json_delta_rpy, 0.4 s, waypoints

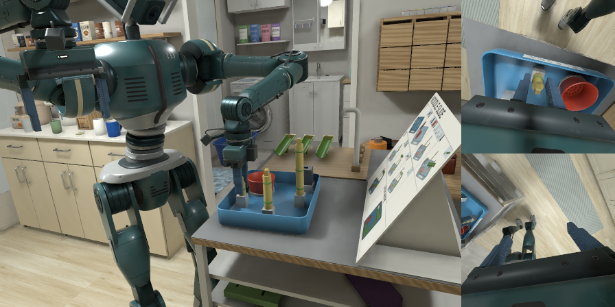R 369 -299 319, 0 0 -100, 0 -100 0, 110. L 391 70 64, -1 0 -100, -50 87 0, 31. Base. Camera 1027 -459 423, -75 59 -31, 64 77 -8

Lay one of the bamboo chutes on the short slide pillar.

{"right": {"position": {"x": -0.3, "y": 0.1, "z": 0.1}}, "left": {"position": {"x": -0.3, "y": 1.0, "z": 37.3}}, "base": {"forward": 0.5, "left": 0.0, "turn_left": 0.0}}
